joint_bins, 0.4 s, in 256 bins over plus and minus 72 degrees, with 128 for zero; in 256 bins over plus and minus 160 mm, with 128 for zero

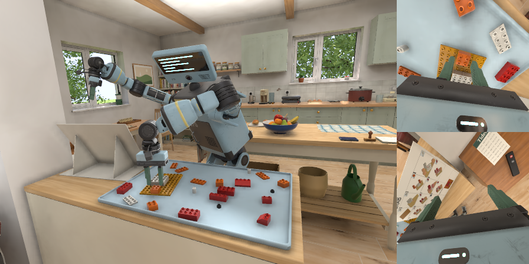R joints 143 31 -80 49 -95 108 -157, 644 -341 387, 25 -3 -97, -9 -100 1, 110. L joints -40 135 50 88 -73 68 -99, 561 336 58, 0 1 -100, 74 -68 -1, 39. Torso joints 395. Base. Camera 839 1057 407, -56 -81 -21, -82 58 -5

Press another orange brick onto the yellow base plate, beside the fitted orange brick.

128 128 128 128 128 128 128 255 130 129 122 117 135 128 181 115 127 128 128 128
